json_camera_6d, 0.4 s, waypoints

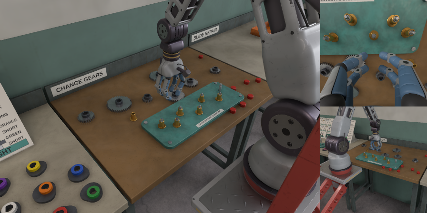R 39 -54 911, 0 78 63, -75 41 -51, 26, tips 18 -21 147, 18 21 147, -18 20 146, -18 -20 147. Base. Camera 608, 0 -78 -62
{"arm": {"position": [0.039, -0.054, 0.911], "rotation": [0.658, 0.474, -0.585, -0.753, 0.414, -0.512], "gripper": 0.026, "thumb": [0.018, -0.021, 0.147], "index": [0.018, 0.021, 0.147], "middle": [-0.018, 0.020, 0.146], "ring": [-0.018, -0.020, 0.147]}, "base": [0.000, 0.000, 0.000]}

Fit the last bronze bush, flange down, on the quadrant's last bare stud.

{"arm": {"position": [-0.108, -0.006, 0.891], "rotation": [0.659, 0.475, -0.583, -0.752, 0.410, -0.516], "gripper": 0.026, "thumb": [0.018, -0.021, 0.147], "index": [0.018, 0.021, 0.147], "middle": [-0.018, 0.019, 0.146], "ring": [-0.018, -0.020, 0.146]}, "base": [0.000, 0.000, 0.000]}
